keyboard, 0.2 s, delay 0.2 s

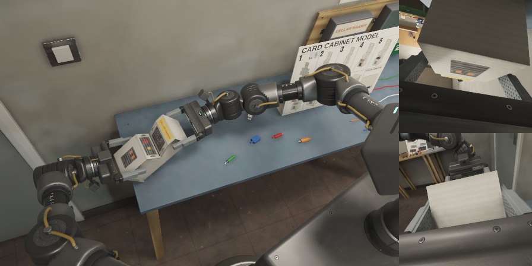R -44 817 544, -89 14 -44, -45 0 90, 95. L -147 872 493, 88 19 43, -44 0 90, 110. Camera 979, 5 83 55, 100 -6 0

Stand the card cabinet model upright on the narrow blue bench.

R> d3 r22 w5 i2 l4 x4 L> a8 r5 s21
